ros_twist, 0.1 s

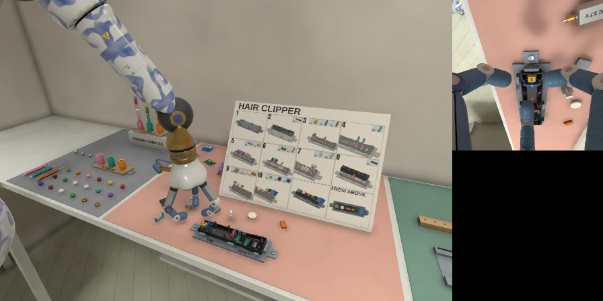R 470 -259 59, 0 -11 -99, 85 -52 6, 42, tips 0 -29 132, 25 14 133, -25 14 132. Base. Camera 69 -548 467, 80 40 -44, 44 -90 -2

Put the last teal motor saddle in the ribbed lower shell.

twist: {linear: {x: -0.013, y: 0.218, z: 0.002}, angular: {x: 0.24, y: -0.01, z: -0.07}}
gripper: {position: 0.042}
thumb: {thumb_x: 0.000, thumb_y: 0.000, thumb_z: 0.000}
index: {index_x: 0.000, index_y: 0.000, index_z: 0.000}
middle: {middle_x: 0.000, middle_y: 0.000, middle_z: 0.000}
cmd_vel: {linear: {x: 0.000, y: 0.000}, angular: {z: 0.00}}
